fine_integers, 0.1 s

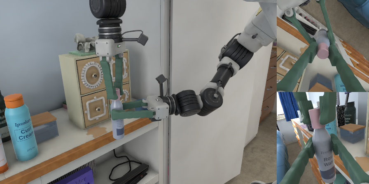R 455 242 851, 45 89 4, 89 -45 1, 29. L 453 237 913, 0 0 -100, -46 89 0, 24. Camera -45 587 1126, 70 -63 -33, -67 -74 -4
45528,24204,85137,-15111,-9336,-15749,2874,45329,23728,91322,7340,-30496,-10,2408

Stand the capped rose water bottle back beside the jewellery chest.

45582,24154,85194,-15066,-9347,-15672,1825,45331,23728,91322,3976,-31115,-19,1422
